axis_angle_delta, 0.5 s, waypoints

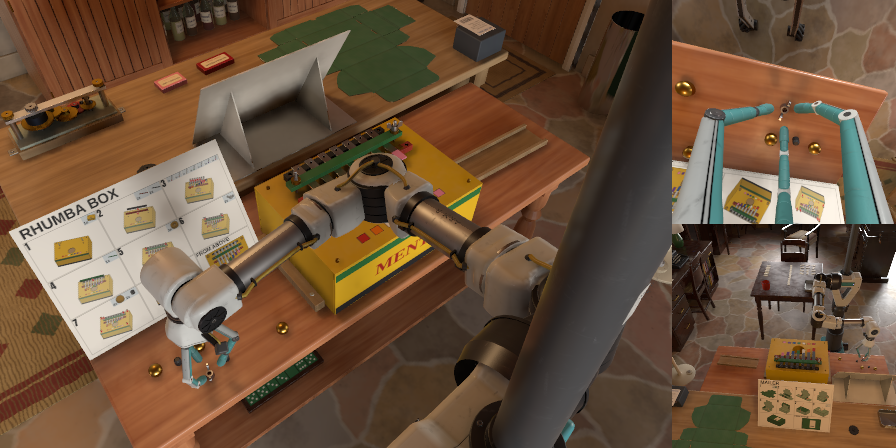R 501 119 801, 0 0 -100, 37 93 0, 36, tips 0 -24 199, 21 12 200, -21 12 199. Base. Camera -12 245 1759, 49 -44 -76, -66 -75 0

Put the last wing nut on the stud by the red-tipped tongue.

position: -0.1 0.1 -2.9; gripper: 3.6; thumb: 0.0 0.0 0.0; index: 0.0 0.0 0.0; middle: 0.0 0.0 0.0
base: 0.0 0.0 0.0
